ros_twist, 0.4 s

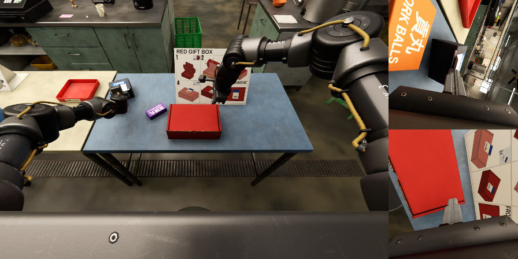R 641 -95 153, 23 14 -96, 97 0 24, 0. L 782 421 87, 84 36 -40, 36 16 92, 0. Base. Head 0 56. Camera 120 0 684, 56 0 -83, 0 -100 0

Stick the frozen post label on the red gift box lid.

right_twist: {linear: {x: 0.000, y: 0.000, z: 0.000}, angular: {x: 0.00, y: 0.00, z: 0.00}}
right_gripper: {position: 0.000}
left_twist: {linear: {x: 0.001, y: -0.001, z: 0.032}, angular: {x: 0.00, y: 0.00, z: 0.00}}
left_gripper: {position: 0.000}
cmd_vel: {linear: {x: 0.000, y: 0.000}, angular: {z: 0.000}}
head: {pan: 0.00, tilt: 0.00}
